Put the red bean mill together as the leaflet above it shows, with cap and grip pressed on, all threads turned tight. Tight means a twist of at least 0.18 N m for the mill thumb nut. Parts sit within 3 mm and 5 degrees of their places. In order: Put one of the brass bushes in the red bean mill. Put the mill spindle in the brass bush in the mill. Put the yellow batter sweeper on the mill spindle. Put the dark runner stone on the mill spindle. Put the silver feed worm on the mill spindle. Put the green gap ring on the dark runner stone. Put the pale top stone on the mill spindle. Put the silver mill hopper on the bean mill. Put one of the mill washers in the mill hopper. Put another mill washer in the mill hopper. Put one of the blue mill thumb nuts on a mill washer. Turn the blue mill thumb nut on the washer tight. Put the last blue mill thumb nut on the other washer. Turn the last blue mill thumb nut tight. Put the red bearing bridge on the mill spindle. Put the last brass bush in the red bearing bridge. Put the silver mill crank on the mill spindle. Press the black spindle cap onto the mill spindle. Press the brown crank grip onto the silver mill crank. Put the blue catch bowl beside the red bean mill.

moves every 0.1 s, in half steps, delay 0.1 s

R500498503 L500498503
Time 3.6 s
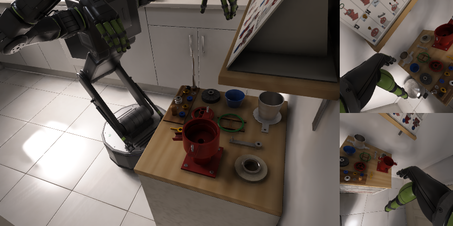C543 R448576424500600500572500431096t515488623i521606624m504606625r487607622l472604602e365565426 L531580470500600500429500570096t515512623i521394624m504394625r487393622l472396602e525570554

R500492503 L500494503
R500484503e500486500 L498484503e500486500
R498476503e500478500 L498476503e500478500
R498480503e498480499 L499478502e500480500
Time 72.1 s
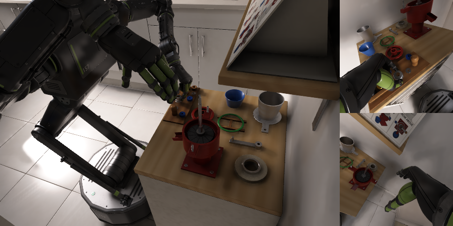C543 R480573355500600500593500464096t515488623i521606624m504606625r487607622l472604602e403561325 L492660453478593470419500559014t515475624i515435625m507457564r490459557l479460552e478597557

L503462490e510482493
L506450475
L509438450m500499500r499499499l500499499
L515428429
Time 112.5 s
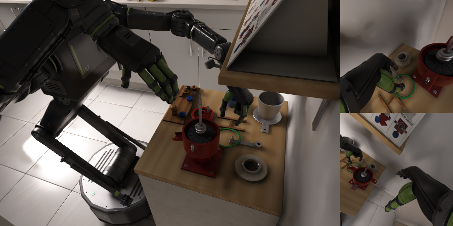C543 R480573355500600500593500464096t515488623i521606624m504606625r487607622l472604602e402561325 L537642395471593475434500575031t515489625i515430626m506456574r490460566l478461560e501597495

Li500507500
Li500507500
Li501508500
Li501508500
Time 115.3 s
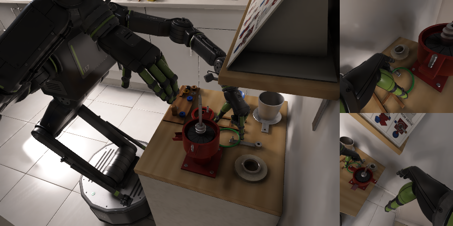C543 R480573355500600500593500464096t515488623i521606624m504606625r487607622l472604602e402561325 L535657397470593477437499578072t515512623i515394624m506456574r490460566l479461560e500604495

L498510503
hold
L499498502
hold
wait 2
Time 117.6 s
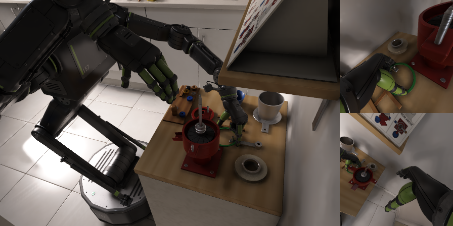C543 R480573355500600500593500464096t515488623i521606624m504606625r487607622l472604602e402561325 L535667397470593477438500578060t516505625i515404626m506456570r490460563l479461557e498611493

Lm500500497r500499498
L499496502l500499498e503492500
L499472502
L500440503500498500500r499499499
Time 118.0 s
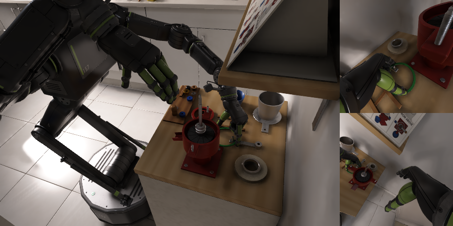C543 R480573355500600500593500464096t515488623i521606624m504606625r487607622l472604602e403561325 L535666397470593477438499578058t516503625i515405626m506456566r490459560l479460554e498610493

L506412502500496500500
L509394501498494499500
L507410500498494499500t500501499i500499499m500500508r500501507l501501506
L502452501
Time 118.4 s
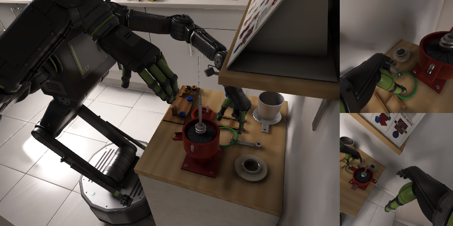C543 R480573355500600500593500464096t515488623i521606624m504606625r487607622l472604602e403561325 L537648397471593475435500576053t515500626i515408627m506456567r490459559l478460554e500602496

Lt500500499i500500499
Lt500498499i500502499
L499498502t500497500i500503500
Lt500496500i500504500
Lt500495500i500505500
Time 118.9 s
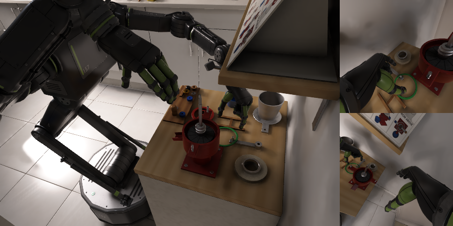C543 R480573355500600500593500464096t515488623i521606624m504606625r487607622l472604602e402561325 L537645397472593476435500576051t515499624i515410625m506456574r490460566l479461560e501599496

hold
Lt500496500i500505500
Lt500496500i500505500
Lt500496500i500505500
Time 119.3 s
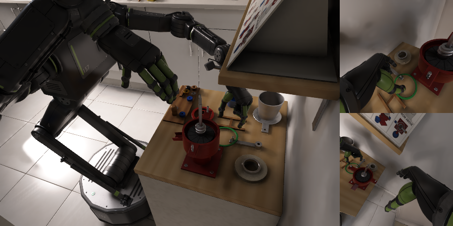C543 R480573355500600500593500464096t515488623i521606624m504606625r487607622l472604602e402561325 L537645397472593476435500576043t515494624i515415625m506456574r490460566l479461560e501599496

Lt500496500i500505500
Lt500496500i500505500
Lt500496500i500505500
Lt500496500i500505500
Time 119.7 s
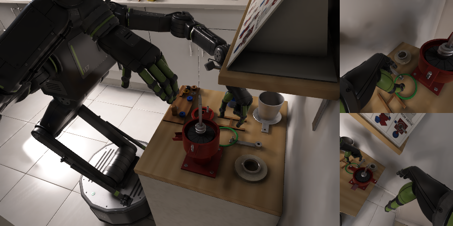C543 R480573355500600500593500464096t515488623i521606624m504606625r487607622l472604602e402561325 L537645397472593476435500576035t515489624i515422625m506456574r490460566l479461560e501599496

Lt500496500i500505500
Lt500496500i500505500
Lt500496500i500505500
Lt500495500i500505500
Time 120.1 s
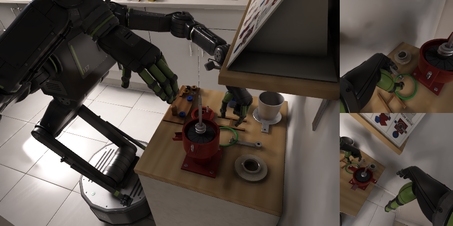C543 R480573355500600500593500464096t515488623i521606624m504606625r487607622l472604602e402561325 L537645397472593476435500576027t515484624i515428625m506456574r490460566l479461560e501599496

Lt500495500i500505500
Lt500495500i500505500
Lt500495500i500505500
Lt500495500i500506500
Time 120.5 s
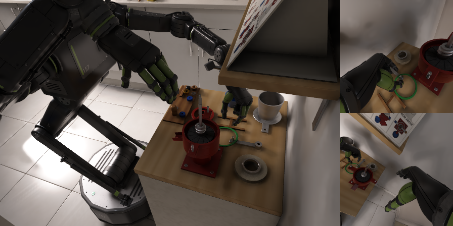C543 R480573355500600500593500464096t515488623i521606624m504606625r487607622l472604602e402561325 L537645397472593476435500576019t515479624i515433626m506456574r490460566l479461560e501599496

Lt500495500i500506500
Lt500495500i501506500
Lt500495500i501506500
Lt500495500i501506500
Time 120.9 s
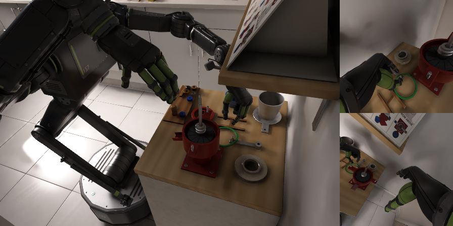C543 R480573355500600500593500464096t515488623i521606624m504606625r487607622l472604602e402561325 L537645397472593476435500576009t515473625i516440626m506456574r490460566l479461560e501599496

Lt500495500i501506500
Lt499495500i500505500
Lt499495500i500504499
Lt500498500i500499500
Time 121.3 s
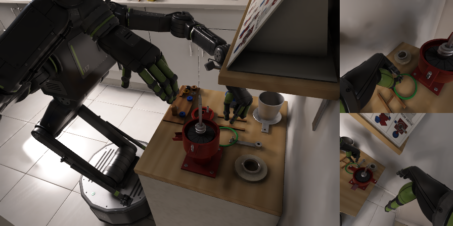C543 R480573355500600500593500464096t515488623i521606624m504606625r487607622l472604602e402561325 L537645397472593476435500576000t515467625i517447626m506456574r490460566l479461560e501599496

Lt500509502i499484503
Lt500528503i498465503
Lt500537500i498455498
Lt501536497i500468497
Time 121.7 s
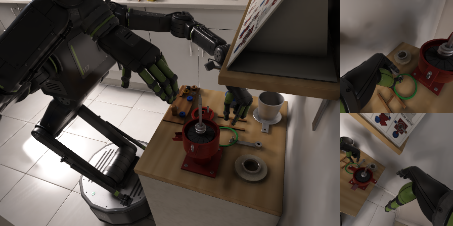C543 R480573355500600500593500464096t515488623i521606624m504606625r487607622l472604602e402561325 L537645397472593476435500576016t515475627i515432629m506456574r490460566l479461560e501599496

Lt500523495
Lt500512497i500488497
hold
hold
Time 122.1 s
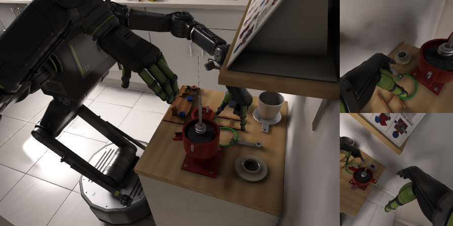C543 R480573355500600500593500464096t515488623i521606624m504606625r487607622l472604602e402561325 L537645397472593476435500576068t515511623i515399625m506456574r490460566l479461560e501599496

L498498503t500498501i500501501
L496500505501498498500t500489501i500512501
L492506507502498497500t500488501
L490508507504496495500t500488501i500512495
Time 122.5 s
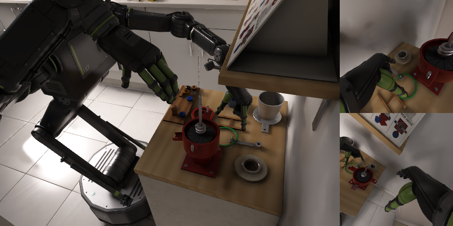C543 R480573355500600500593500464096t515488623i521606624m504606625r487607622l472604602e402561325 L536645397472593476434500575065t515509624i515401625m506456574r490460566l479461560e501599497

L487512508504496495500i500511487
L486516509505494494500i501512483
L485520511508492493500t500499497i501510487
L482520511508492493500t500496493i501510494
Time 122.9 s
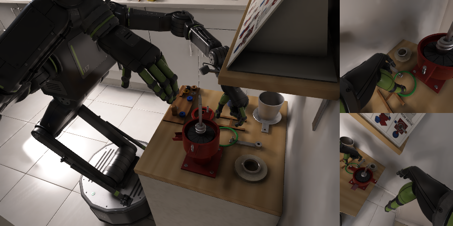C543 R480573355500600500593500464096t515488623i521606624m504606625r487607622l472604602e402561325 L534648398476595478432500573043t515496625i515420613m506456574r490460566l479461560e501599499

L482520511508494493500t500491486i501510499
L482520511508494493500t500489483i501510500
L482520511509492491500t501490488i501505500
L481522513509492491500t501490494i500503500
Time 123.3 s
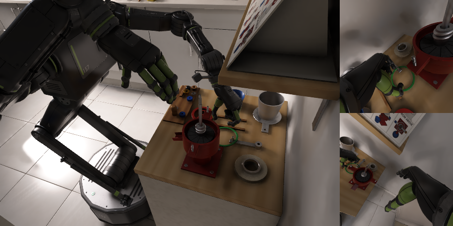C543 R480573355500600500593500464096t515488623i521606624m504606625r487607622l472604602e402561325 L531653400482597482428500569027t516487612i517432608m506456574r490460566l479461560e501599500

L481522513508492493500t501490498
L482522511508492493500t500496500
L482522511508492493500t500501500i501503499m500500498r500500498l500500498e500502493
L483520510508494493500t501497500i500501500m499500500r500501500l500501500
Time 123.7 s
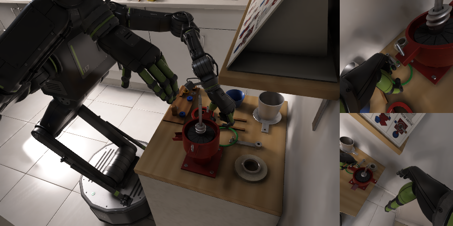C543 R480573355500600500593500464096t515488623i521606624m504606625r487607622l472604602e402561325 L528658403489599487424500565015t516476606i517435608m506456574r490460566l479461560e501600501

L486518509508494493500m500500501r500500501
L486516509506494495500t501495500m500500501r500500501l500500501
L490512507505496496500t500500499i500501500
L491506506504498498500t500498499i501503499m500500498r500500498l500499498
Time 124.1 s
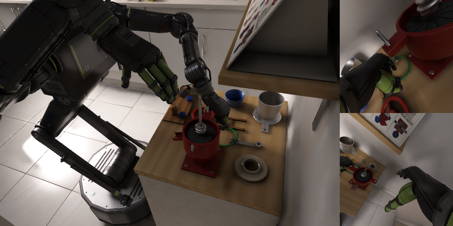C543 R480573355500600500593500464096t515488623i521606624m504606625r487607622l472604602e403561325 L525663405494600492421500561012t517473606i518436608m506456574r490460566l479461560e501601500

L492504504503498500500t500499500i500501500m499500500r500500499l501500500
Lt500497500i500502499m500500498r500500498l501500499
Lt500499500i499498500m500500501r500500501l500500501
Ll500500501
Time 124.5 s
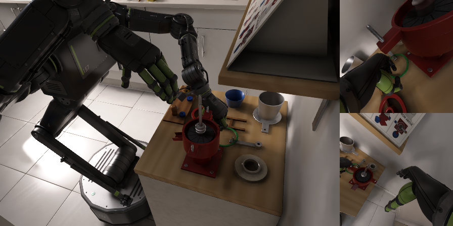C543 R480573355500600500593500464096t515488623i521606624m504606625r487607622l472604602e403561325 L524664405495600494420500559009t517471606i518438607m506457573r490460565l479461559e501602500

hold
Lm500500501
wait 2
L500516503501500498500
L502532504
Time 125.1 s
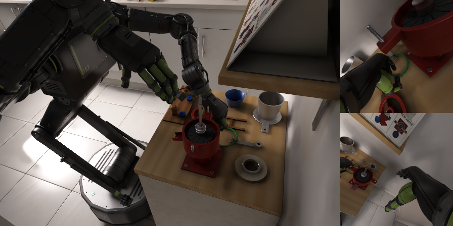C543 R480573355500600500593500464096t515488623i521606624m504606625r487607622l472604602e403561325 L524664405495600494420500560010t517471606i518435607m506457574r490460566l479461560e501602500

L499538504
L500530503
L499518502
hold
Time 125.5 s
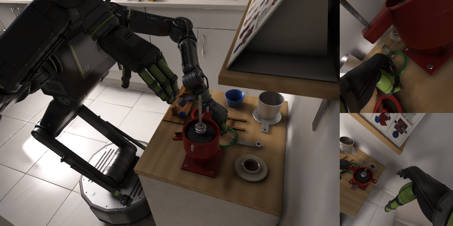C543 R480573355500600500593500464096t515488623i521606624m504606625r487607622l472604602e403561325 L524671406496600495420500560010t517471606i518435607m506457574r490460566l479461560e500606499

Li500500501
Lt500496501i500504501
hold
Lt500496500i500505500
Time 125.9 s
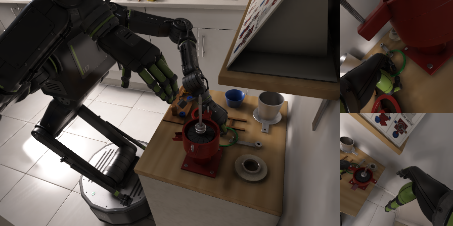C543 R480573355500600500593500464096t515488623i521606624m504606625r487607622l472604602e403561325 L524672406496600495420500559007t517469606i518437608m506457574r490460566l479461560e499606498

Li500505500
L499500504t500498500i500505500
Lt500498500i500505500
Lt500498500i500505500
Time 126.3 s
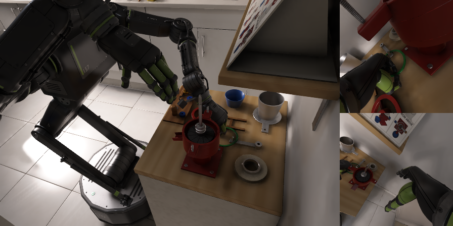C543 R480573355500600500593500464096t515488623i521606624m504606625r487607622l472604602e403561325 L524672406496600495420500559001t517465606i518443608m506457574r490460566l479461560e499606499

Lt500497500i500505500
Lt500497500i500504500
Lt500501500i500501500
Lt501499498i501503498m500500499r500500499l500500499
Lt501498497m500500497r500500497l501500497
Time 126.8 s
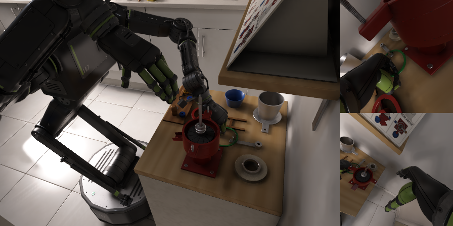C543 R480573355500600500593500464096t515488623i521606624m504606625r487607622l472604602e403561325 L524672406496600495420500559000t517464607i519446608m506457574r490460566l479461560e499606499

Lt501496498i501504498
Lm500500497r500500497l501500497
Lt500495498i500504498m500500497r500500497l501500497
Lm500500497
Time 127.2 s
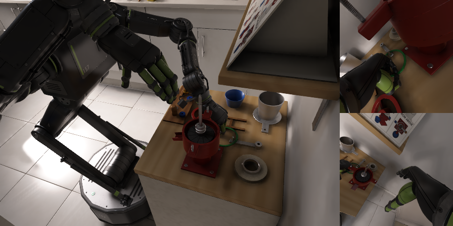C543 R480573355500600500593500464096t515488623i521606624m504606625r487607622l472604602e403561325 L524672406496600495420500559000t518464606i519447607m506457571r490460563l479461556e499606499

Lm500500497r500500497l500500498
L499498502m500500497l500500498
L499490502m500500497r500499497l500499498
L499482502
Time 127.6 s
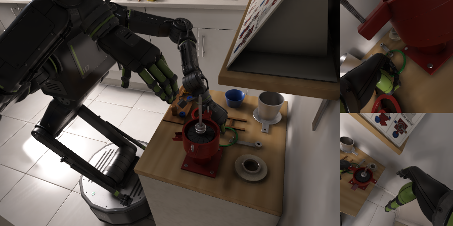C543 R480573355500600500593500464096t515488623i521606624m504606625r487607622l472604602e403561325 L524672406496600495420500559000t517464606i519446608m506457567r490460559l479461553e499606499

L500476503m500500497r500499498l500499499
L499474502e504482501
L499470502
L500466500m500499499r500499499l500499499
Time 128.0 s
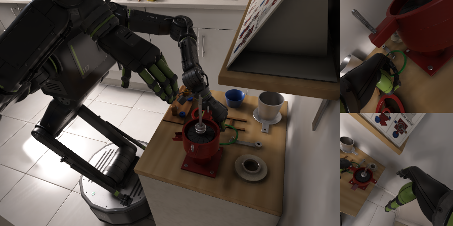C543 R480573355500600500593500464096t515488623i521606624m504606625r487607622l472604602e403561325 L524668406496600495420500559000t517464606i519446608m506456564r490459557l479460552e500604499

L499464502
L499466502
L500476503m500499500r499499499
L499488502
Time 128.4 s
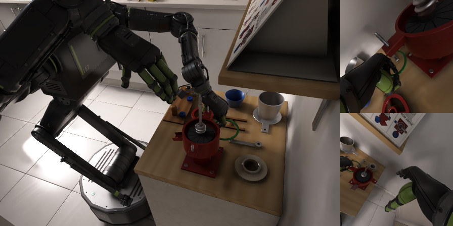C543 R480573355500600500593500464096t515488623i521606624m504606625r487607622l472604602e403561325 L524661406496600495420500559000t517464606i519446608m506456563r490458556l478459551e501600500

L499496502500498500500
hold
hold
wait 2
L507498518499508502500
